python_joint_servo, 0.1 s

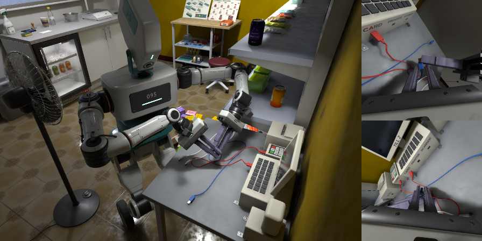R joints 89 17 -88 115 -129 63 132, 456 129 80, 49 55 -67, -22 -67 -71, 12. L joints 90 75 -92 119 -59 47 24, 429 149 70, 19 -74 -65, -21 -68 70, 26. Torso joints 245. Base. Camera 973 -397 745, -69 46 -56, 56 83 -2
right.servo_j([1.555, 0.300, -1.538, 2.011, -2.255, 1.096, 2.308])
right.gripper.move(0.012)
left.servo_j([1.575, 1.301, -1.613, 2.078, -1.032, 0.829, 0.415])
left.gripper.move(0.026)
torso.move(0.245)
base.move(0.000, 0.000, 0.000)

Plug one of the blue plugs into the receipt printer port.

right.gripper.move(0.000)
left.servo_j([1.572, 1.305, -1.613, 2.082, -1.030, 0.826, 0.412])
left.gripper.move(0.000)
